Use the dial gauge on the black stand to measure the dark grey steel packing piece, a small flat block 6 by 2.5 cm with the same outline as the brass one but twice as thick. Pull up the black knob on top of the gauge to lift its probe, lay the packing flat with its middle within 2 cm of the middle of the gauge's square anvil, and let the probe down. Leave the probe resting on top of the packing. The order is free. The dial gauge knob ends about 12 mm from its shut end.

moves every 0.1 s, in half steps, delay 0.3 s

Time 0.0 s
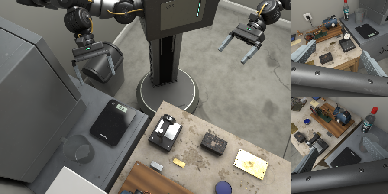C564 R447691361524564427408490462110e380659443 L575700389434541437448537577110e667643466

hold
R500496500 L500496500
R500484500e500484500 L500484500e500484500
R500468500e500468500 L500470500e500468500
R500454500e500456500 L500454500e500456500
R501446502e501448504 L501446502e498450507
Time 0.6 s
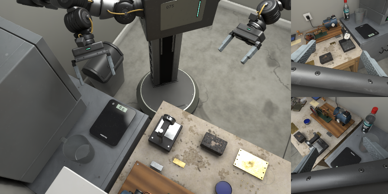C564 R447690361524564427408490462110e380658443 L575699389434541437448537577110e667642466

R501444502e501448504 L500444500e498450507
R501452502e501454502 L500452500e499454503
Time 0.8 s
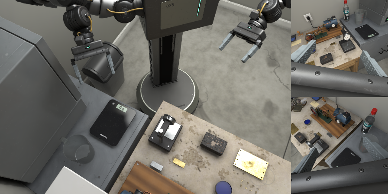C564 R447686361524564427408490462110e380654443 L575696389434541437448537577110e667638466

R500460500e499458498 L500458500e501458497
R499458498e499456498 L500456500e502456499
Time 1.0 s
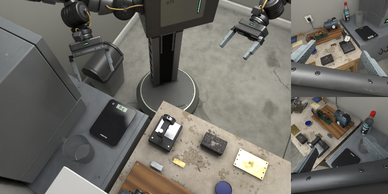C564 R447681361524564427408490462110e381648444 L575690389434541437448537577110e667633467

R499456498e500454500 L500456500e500454500
R500454500e500454500 L500454500e500454500
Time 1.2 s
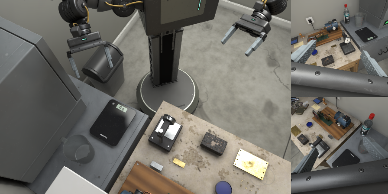C564 R447676361524564427408490462110e381644444 L575685389434541437448537577110e667628467

R501454502e500456500 L501456502e500456500
R501456502e500458500 L501456502e500458500
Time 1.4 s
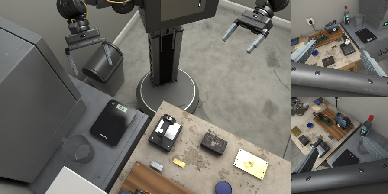C564 R447672361524564427408490462110e381639444 L575681389434541437448537577110e667624467

R500462500e499462498 L500462500e501460497
R500476500e496470495 L499474498e503468490
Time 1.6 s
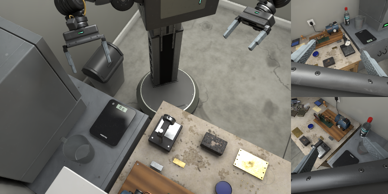C564 R447667361524564427408490462110e381635444 L575676389434541437448537577110e667619467

hold
hold
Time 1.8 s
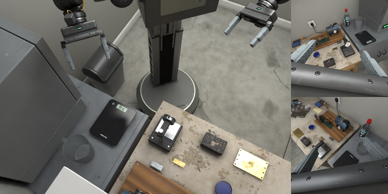C564 R447663361524564427408490462110e381631444 L575672389434541437448537577110e667615467

hold
R500496500 L501498502
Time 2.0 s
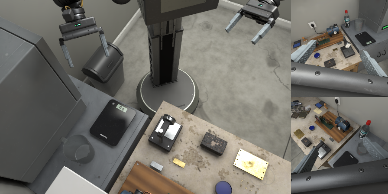C564 R447661361524564427408490462110e380629443 L575670389434541437448537577110e667613466

hold
hold
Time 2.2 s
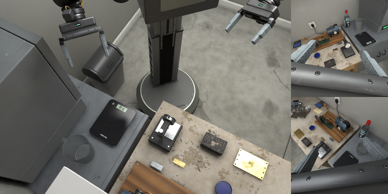C564 R447661361524564427408490462110e380629443 L575670389434541437448537577110e667613466

R502500499
R504506494500498500500
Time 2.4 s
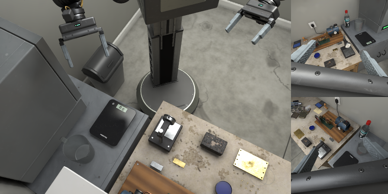C564 R447661361524564427408490462110e380629443 L575670389434541437448537577110e667613466

R509514490500494500500e494520479
R516524486500488500500e491536465
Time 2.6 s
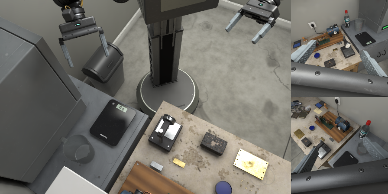C564 R447661361524564427408490462110e380629443 L575670389434541437448537577110e667613466

R521536482499484498500e490550457
R526544478499484498500e488558451
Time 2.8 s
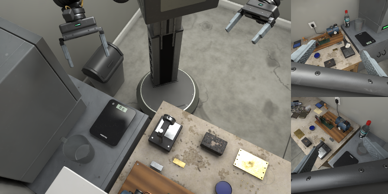C564 R448661360524564427409490461110e380630441 L575670389434541437448537577110e667613466

R530554476499482496500e490576444
R531562476498480494500e492592445
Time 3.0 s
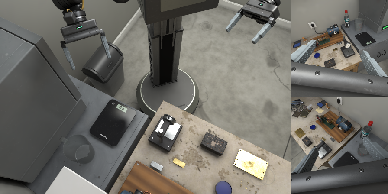C564 R450664359528564428410490457110e379635437 L575670389434541437448537577110e667613466

R530570476498482494500e494604449
R527578479499484492500
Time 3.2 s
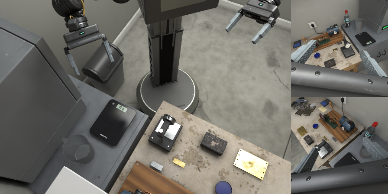C564 R452669356532563430413491451110e378642432 L575670389434541436448537577110e667613466

R522586483498486490500e502634465
R517590487497490491500e506644483
